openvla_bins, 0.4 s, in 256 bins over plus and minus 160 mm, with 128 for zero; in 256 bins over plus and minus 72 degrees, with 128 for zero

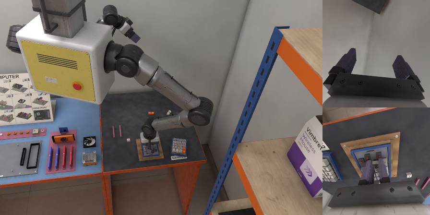R -68 219 1561, -6 71 70, -98 9 -18, 15. L -152 -394 1507, 56 36 75, -43 -65 63, 94. Base. Camera 1298, 7 -71 -70

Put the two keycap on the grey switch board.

128 129 129 128 128 128 82 128 128 128 128 128 128 255 128 128 128
